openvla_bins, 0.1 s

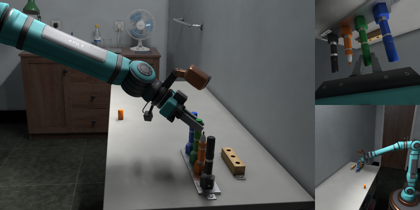R 121 61 934, 79 61 6, 17 -31 94, 21. Camera 478, 3 -95 -32

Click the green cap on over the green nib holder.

128 128 128 128 128 128 76
